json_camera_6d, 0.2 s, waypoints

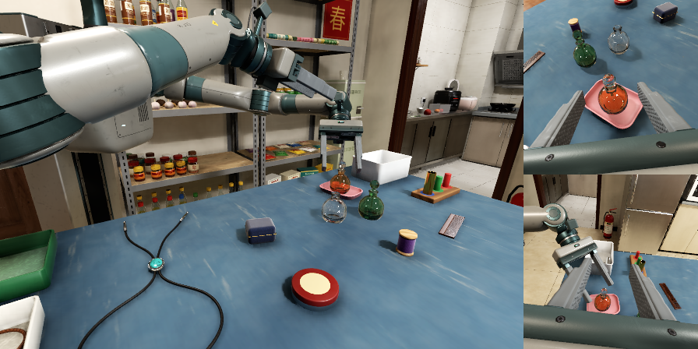R 135 -191 619, 80 20 56, 50 30 -81, 60. L 226 -22 757, -13 83 -54, -99 -6 16, 83. Camera 299, 0 -94 -33
{"right": {"position": [0.135, -0.191, 0.619], "rotation": [0.336, -0.931, -0.142, 0.497, 0.303, -0.813], "gripper": 0.060}, "left": {"position": [0.226, -0.022, 0.757], "rotation": [-0.101, -0.557, -0.824, -0.986, -0.055, 0.158], "gripper": 0.083}}

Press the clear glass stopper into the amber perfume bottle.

{"right": {"position": [0.135, -0.191, 0.619], "rotation": [0.335, -0.932, -0.141, 0.498, 0.302, -0.813], "gripper": 0.060}, "left": {"position": [0.232, -0.078, 0.773], "rotation": [-0.101, -0.558, -0.824, -0.986, -0.056, 0.159], "gripper": 0.083}}
